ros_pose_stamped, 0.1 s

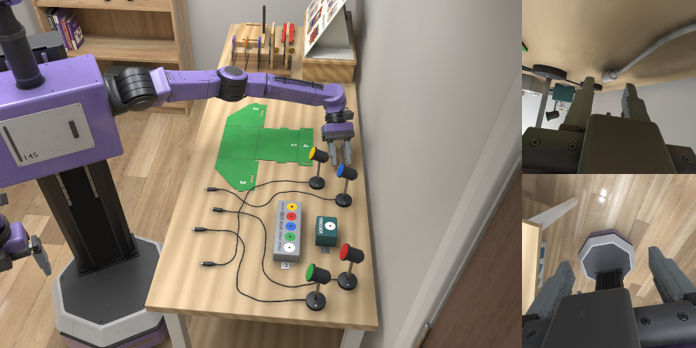R 521 -107 248, 0 0 -100, 0 -100 0, 94. L 313 793 30, 73 -22 -64, 29 96 0, 37. Base. Camera 1169 121 1013, -65 30 -70, 42 91 0
right_pose: {position: {x: 0.5211, y: -0.1070, z: 0.2476}, orientation: {x: 1.000, y: 0.000, z: 0.000, w: 0.000}}
right_gripper: {position: 0.0940}
left_pose: {position: {x: 0.3129, y: 0.7929, z: 0.0301}, orientation: {x: 0.130, y: 0.897, z: -0.063, w: 0.419}}
left_gripper: {position: 0.0366}
base: {forward: 0.0000, left: 0.0000, turn_left: 0.000}

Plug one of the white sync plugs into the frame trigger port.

right_pose: {position: {x: 0.5209, y: -0.1074, z: 0.2477}, orientation: {x: 1.000, y: -0.001, z: 0.000, w: 0.000}}
left_pose: {position: {x: 0.3130, y: 0.7931, z: 0.0198}, orientation: {x: 0.132, y: 0.897, z: -0.062, w: 0.417}}
